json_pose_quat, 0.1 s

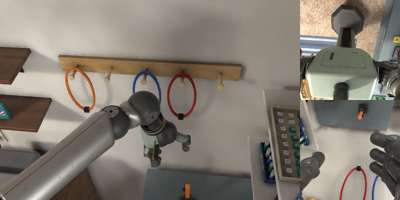R 486 -579 1525, 18 -24 -95, -7 97 -25, 62, tips 0 -45 145, 23 35 146, 0 35 146, -23 35 146. L 336 -15 1680, 0 0 -100, 0 -100 0, 126, tips 0 76 145, 23 -74 147, 0 -74 147, -23 -74 147. Camera 10 -624 2263, 66 13 -74, 14 -99 -5
{"right": {"position": [0.486, -0.579, 1.525], "rotation": [0.085, -0.044, 0.988, -0.124], "gripper": 0.062, "thumb": [0.000, -0.045, 0.145], "index": [0.023, 0.035, 0.146], "middle": [0.000, 0.035, 0.146], "ring": [-0.023, 0.035, 0.146]}, "left": {"position": [0.336, -0.015, 1.680], "rotation": [0.000, -1.000, 0.000, 0.001], "gripper": 0.126, "thumb": [0.000, 0.076, 0.145], "index": [0.023, -0.074, 0.147], "middle": [0.000, -0.074, 0.147], "ring": [-0.023, -0.074, 0.147]}}

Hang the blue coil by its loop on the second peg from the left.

{"right": {"position": [0.525, -0.585, 1.494], "rotation": [0.163, -0.043, 0.978, -0.121], "gripper": 0.050, "thumb": [0.000, -0.035, 0.145], "index": [0.023, 0.032, 0.146], "middle": [0.000, 0.032, 0.146], "ring": [-0.023, 0.032, 0.146]}, "left": {"position": [0.337, -0.017, 1.680]}}
